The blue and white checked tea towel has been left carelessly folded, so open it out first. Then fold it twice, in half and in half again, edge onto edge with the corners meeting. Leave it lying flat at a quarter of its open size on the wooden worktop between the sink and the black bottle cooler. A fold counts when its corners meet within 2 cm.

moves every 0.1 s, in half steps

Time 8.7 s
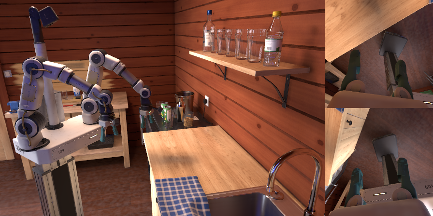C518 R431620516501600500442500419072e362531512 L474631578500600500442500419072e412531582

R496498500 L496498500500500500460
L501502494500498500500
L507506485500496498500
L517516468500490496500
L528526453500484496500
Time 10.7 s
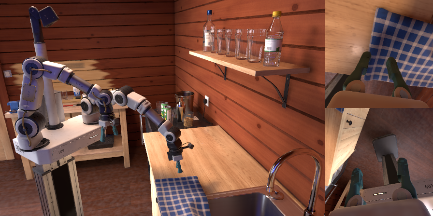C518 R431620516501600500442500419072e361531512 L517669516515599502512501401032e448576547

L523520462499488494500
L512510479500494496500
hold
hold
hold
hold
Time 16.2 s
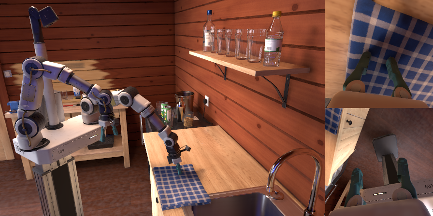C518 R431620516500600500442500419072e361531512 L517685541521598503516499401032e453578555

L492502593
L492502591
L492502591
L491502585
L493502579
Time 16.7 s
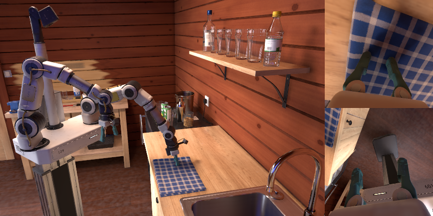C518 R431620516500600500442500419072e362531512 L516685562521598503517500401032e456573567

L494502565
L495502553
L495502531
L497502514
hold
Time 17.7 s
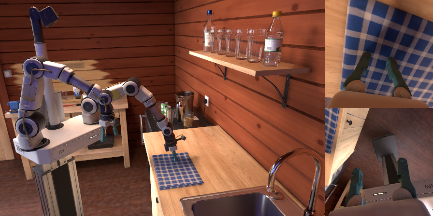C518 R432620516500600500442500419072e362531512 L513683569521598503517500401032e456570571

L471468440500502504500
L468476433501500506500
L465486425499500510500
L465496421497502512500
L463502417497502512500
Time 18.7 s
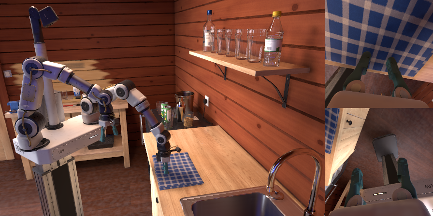C518 R431620516500600500442500419072e361531512 L498681532503600501515500401032e449569553

L476512454499502508500
L483520469
L491524485
L497520494
L498514500
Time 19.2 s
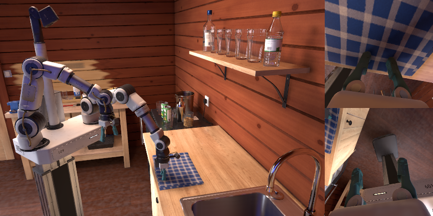C518 R431620516501600500442500419072e361531512 L495685526500600500514500401032e449574550

L498508502500500500490
L498510500500500500490
L498512500500500500490
hold
L498512502500498500490
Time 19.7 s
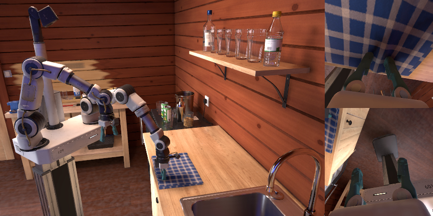C518 R431620516501600500442500419072e362531512 L495686526500600500514500401023e449575550

L498512504500498500490
L496510504500500500490
L496510502502500500491
L496510502502500502493
L496508502500500500495
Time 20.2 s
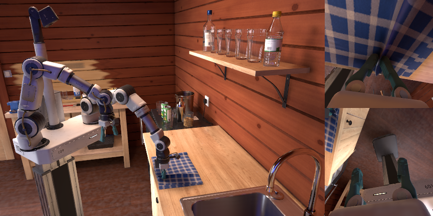C518 R431620516501600500442500419072e362531512 L495686526500600500515500401003e449575549

L496504504500500500500
hold
hold
L497498506
L497490510
L498476520
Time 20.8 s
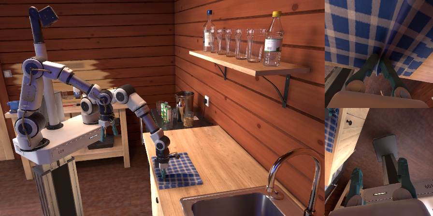C518 R431620516500600500442500419072e361531512 L495686527499600500515500401002e449574550

L498466528
L500466540
L503474552
L507486562
L508498564
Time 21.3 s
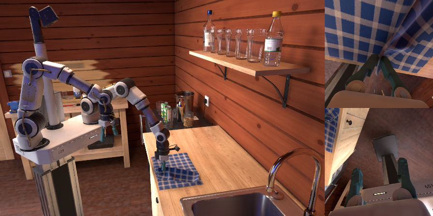C518 R431620516501600500442500419072e361531512 L496679537500600500515500401002e449567556

L507510558
L506514544
L502514528
L499512514500500500530
hold
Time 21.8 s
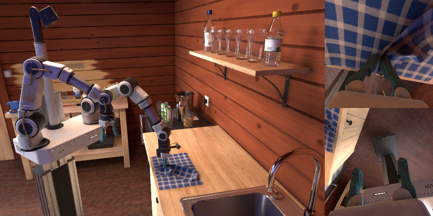C518 R431620516500600500442500419072e361531512 L497683547499600500515500401002e452568561

hold
hold
hold
hold
hold
L498494500
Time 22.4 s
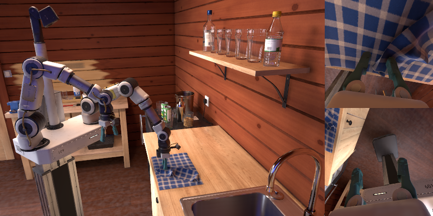C518 R431620516500600500442500419072e361531512 L497683547499600500515500401032e452568561

L498490500
L498488500
L496488498
L497484492
L499480484
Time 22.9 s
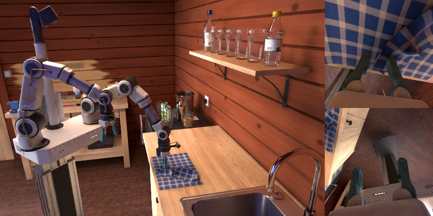C518 R431620516500600500442500419072e361531512 L497681547499600500515500401032e451566561

L499472466
L495468448
L492470430
L487476417
L480484407
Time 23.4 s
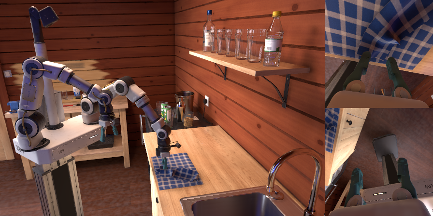C518 R431620516500600500442500419072e361531512 L497674533499600500515500401032e447565555

L476492404
L476498412
L479498424
L483498445
L489498463
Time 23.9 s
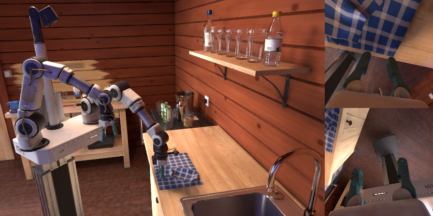C518 R431620516500600500442500419072e361531512 L492673513499600501515501401032e443569545

L494498482
hold
hold
hold
L500506500
L502514498500500498500
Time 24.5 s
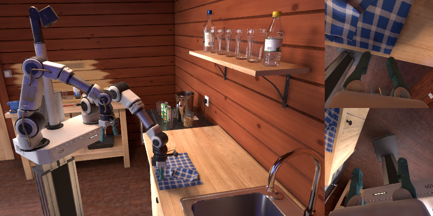C518 R431620516501600500442500419072e361531512 L492674511499600500515500401032e443570544

L505524493
L507530493
L507536493
L506540495498500498500
L502534498
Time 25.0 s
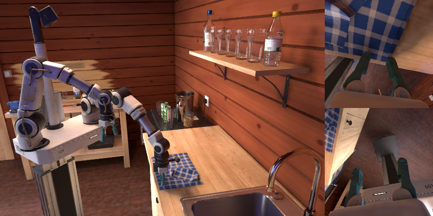C518 R431620516501600500442500419072e361531512 L494682509500600500515500401032e445577542

L498526500
L498514500
L498508500
hold
hold
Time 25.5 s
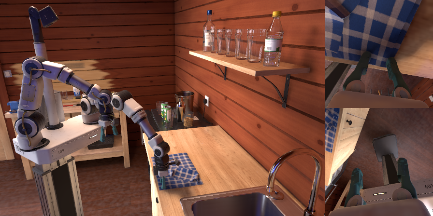C518 R431620516501600500442500419072e361531512 L494685509501600500515499401032e446580542

hold
L498504500500500500490
L498504500500500500490
L498506500500500500490
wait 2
L498504500500500500490
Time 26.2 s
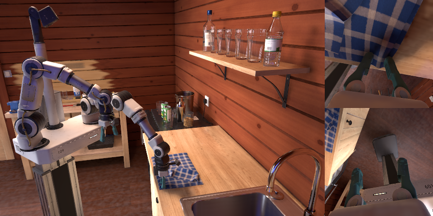C518 R431620516501600500442500419072e362531512 L494686509501600500515500401023e446581542

L498504500500500500490
L498504500498500500490
hold
L496504500500500500494
L496504500500500500494
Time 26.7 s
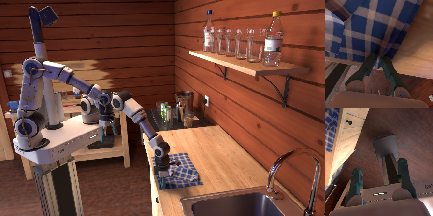C518 R431620516501600500442500419072e362531512 L494686509500600500515500401004e446581542

L498502500500500500495
hold
hold
hold
hold
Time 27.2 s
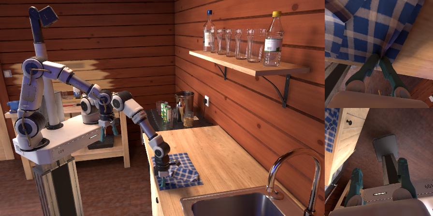C518 R431620516501600500442500419072e362531512 L494686509500600500515500401002e446581542

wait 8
L496500498
hold
L498500500
hold
hold
hold
hold
L496488502500500498500
L496472504498500496500
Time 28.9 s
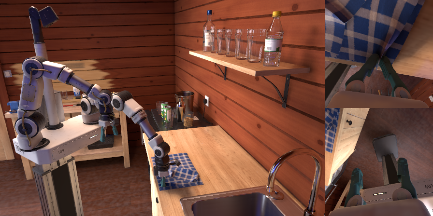C518 R431620516500600500442500419072e361531512 L494686509500600500515500401002e446580542

L495448508495500494500
L495426514495500492500
L494408523495500490500
L495396533495500490500
L496394543495498492500
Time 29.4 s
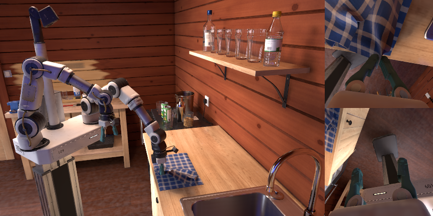C518 R431620516500600500442500419072e361531512 L494668513508600495514494401002e441562547

L498394548497500494500
L499396552497500494500
L499396554499500494500
L497394556499498494500
R498500500 L497396556499500494500
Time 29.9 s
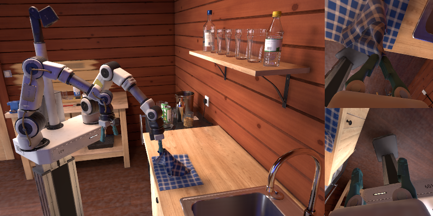C518 R431620516500600500442500419072e362531512 L493642526514599492514490401002e430544559

R504504498500498498500 L499400556499500494500
R514514497500494498460 L499402556499500492500
R532528493500486496500 L499406554499498490500
R547544490500480496500 L497412552501498486500
R565558484497474494500 L496416551501500484500
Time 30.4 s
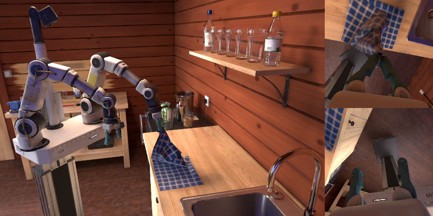C518 R437625515502600500449501414071e369534512 L493619539522597491514488402002e417533571

R577568483497472492500 L496420551500500482500
R581572483497468490500 L496422549500500480500
R585574483499466490500 L496422549500498480500
R583574483499466490500 L494420551500498480500
R583574481499468490500 L494420551500498480500
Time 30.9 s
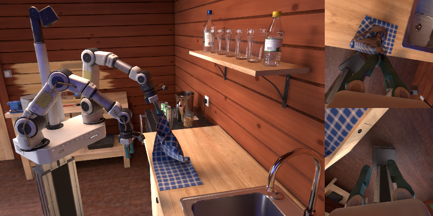C518 R458643511507600500473501404032e389547510 L493601551538592491512485402002e402529581

R583572483497468490500 L496422549500498480500
R583572483497468490500 L496422549500498480500
R585572483499466490500 L496422549500498480500
R583572483499466490500 L494422549500500480500
R575566483499470490500 L494430543500500480500
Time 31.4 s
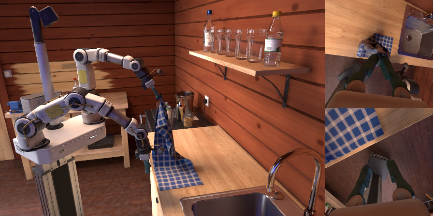C518 R479661507513599501500501400032e405569505 L492582564553584491510483402002e389529589

R565558486499474490500 L495438537500500482500e464504507
R547540490499482492500 L494454527499498488500e472502474
R530526493499488494500 L497470516e482500449
R514512497500494496500 L499486508500500498500e492500457
hold
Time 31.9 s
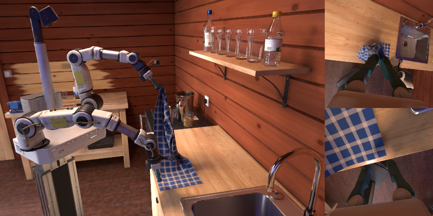C518 R490671505516599503515500401032e410587504 L492572570560579491509482402002e382530584

L498498500500500498500
hold
hold
hold
L496498498
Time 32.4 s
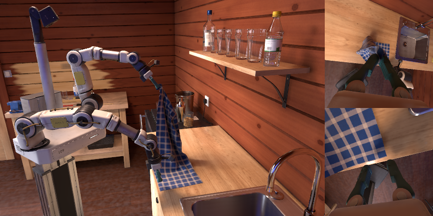C518 R490671505517599503515500401032e410587504 L492572570561579491509482402002e382530584

R494496497
hold
hold
hold
hold
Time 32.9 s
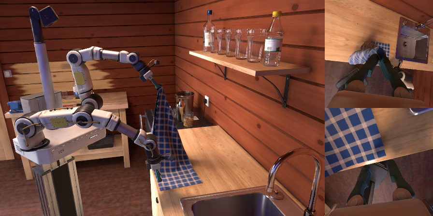C518 R490671505517598503515500401032e410586504 L492572570561579491509482402002e382530584

hold
hold
hold
hold
hold
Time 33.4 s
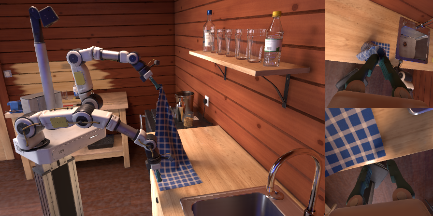C518 R490671505517599503515500401032e410586504 L492572570561579491509482402002e382530584

hold
hold
hold
hold
hold
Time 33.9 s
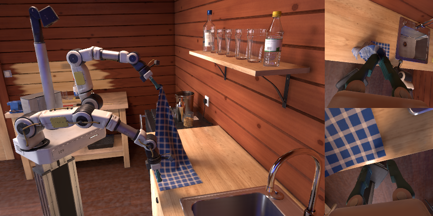C518 R490671505517599503515500401032e410586504 L492572570561579491509482402002e382530584

hold
R500502502500500496500
R507508505501500492500
R517518511503498486500
R525526514502498482500
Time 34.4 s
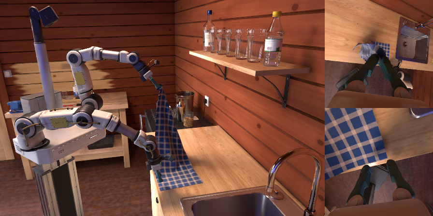C518 R492673506522598504515500401032e410587504 L492572570561579491509482402002e382530584

R527532516502498478500
R527532516502498478500
R521534512502498482500
R515536509503500488500
R506530503501500492500
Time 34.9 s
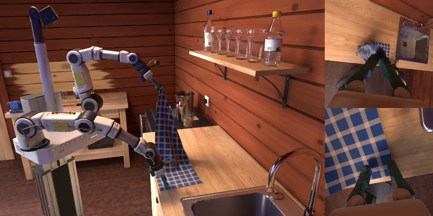C518 R498681509535594506517500401032e410595505 L492572570561579491509482402002e382530584

R500522502
R498514500
R496508500500500500468
R496506498
hold
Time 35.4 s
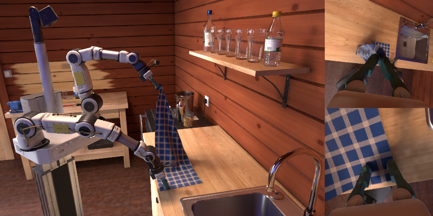C518 R498685509537593506517500401032e410599505 L492572570561579491509482402002e382530584

hold
R496508500
hold
R494502501
hold
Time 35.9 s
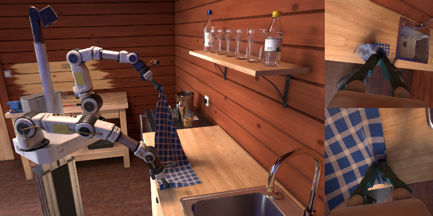C518 R498685509537593506517500401002e410599505 L492572570561579491509482402002e382530584

R496504500
R496502500
hold
R496500500
hold
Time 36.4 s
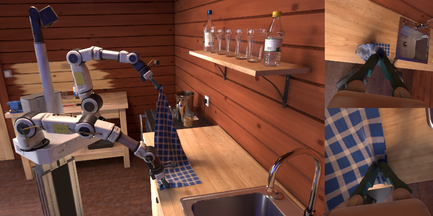C518 R498685509537593506517500401002e410599505 L492572570561579491509482402002e382530584

hold
hold
hold
R496488500
R496474500498500504500
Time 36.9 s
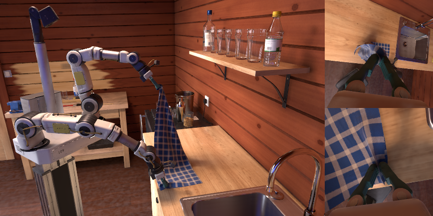C518 R498684509537593506517500401002e410598505 L492572570561579491509482402002e382530584

R496448500495502507500 L496498502
R496426500493502509500 L497496506502500500500
R496402502495502507500 L496494518504500500500
R494392505496502504500 L497494536506500499500e503500510
R493384507498504498500 L499494558510500501500
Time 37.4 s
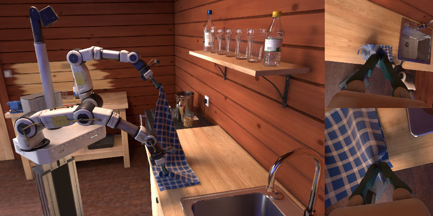C518 R498664510533594501515496401002e410585507 L492572575561579493509485402002e382530584

R493382509501506492500 L503496578516500503500
R493382509503506488500 L506494592518500502500
R493382509505506486500 L509494598520500502500
R493384511505506486500 L509494600520500502500
R495380510505506484500 L509494602520500502500
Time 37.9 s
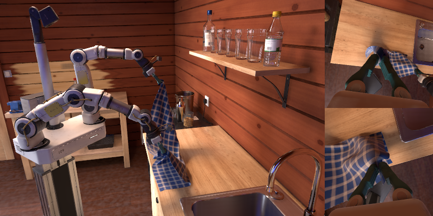C518 R497636512543590502509498400002e402563508 L495571598559581505508500400002e385529586

R495382510505506484500 L507494602520500502500
R493380511505506484500 L507494604520498502500
R493382511505506486500 L507494602522498502500
R493382511507506483500 L509492602522500502500
R493382511507506483500 L509492602520500502500
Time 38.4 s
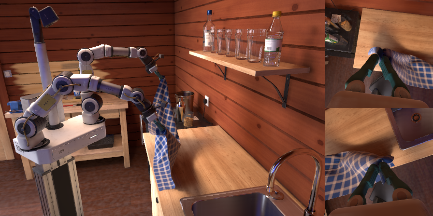C518 R496607515556583503504501400002e391549509 L497570623556581519508517402002e393529586

R493384511505506484500 L509494602520500502500
R493382511505506484500 L509494604520500502500
R493386511505506486500 L507494602522500502500
R485394511505506488500 L498494595520498502500
R473406510505506490500 L485494584518498502500
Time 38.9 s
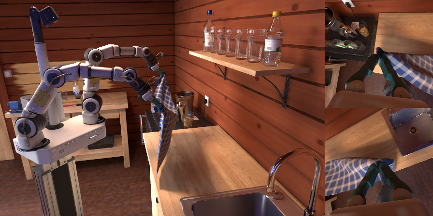C518 R494580518565576504499505400002e382541510 L499569647553578532507533406002e404529588

R451428508 L461496564516498503500
R428452506502502500500 L434498548514498505500
R406478504503502506500 L408502528511496507500
R392494505503500510500 L393504513509496509500
R394504505501500512500 L394506505507496509500
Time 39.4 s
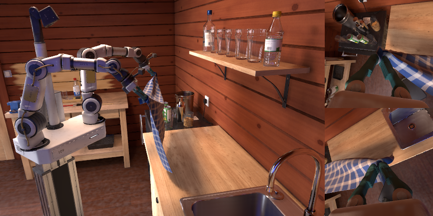C518 R474572520565576504498507400002e365532511 L480570656549577541507543410002e394529588

R408508504501500512500 L408506504505496510500
R432508504501500510500 L434506504503496508500
R456506502 L458504502503498506500
R480502500
R494502497500500502500 L494498497
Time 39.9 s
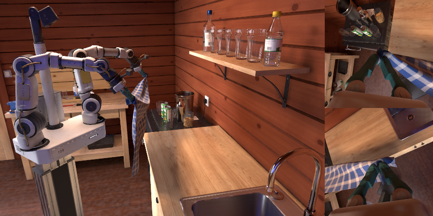C518 R462573521561579504498507400002e353529512 L468571657545579543506545411002e383530586

L498498496
R498500496
hold
hold
hold
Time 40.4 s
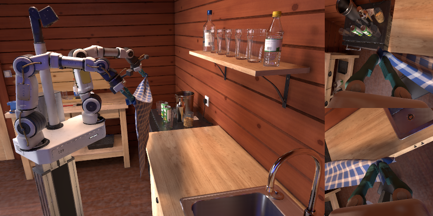C518 R462573520560580504498507400002e353529512 L468571657544579543506545411002e383530586

hold
hold
hold
hold
hold
